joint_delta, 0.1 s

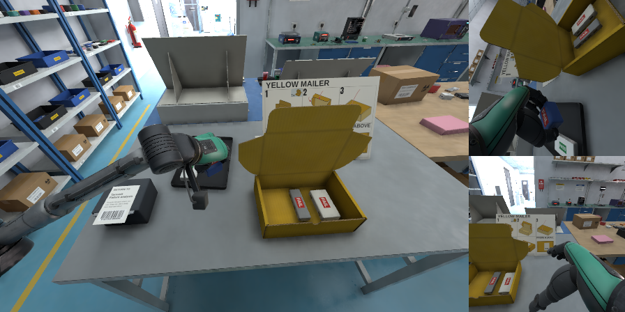R joints -20 46 68 125 95 -81 22, 361 -415 261, 25 56 -79, 97 -20 17, 96, tips 15 -12 123, 21 106 124, 4 106 125, -13 107 122, -28 104 102. L joints 48 48 -46 132 32 -77 4, 482 114 127, 42 27 -87, -63 77 -6, 44, tips 16 -16 124, 21 -76 125, 4 -76 125, -13 -72 122, -28 -71 110. Torso joints 237. Base. Head 6 35. Camera 145 9 474, 73 8 -67, 10 -99 -1

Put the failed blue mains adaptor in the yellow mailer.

R499500498499499501499500t500500500i500500500m500500500r500500500 L491465456562438431556485t499473494i499515497m500510497r501503499l500500500 B500500500 E501500
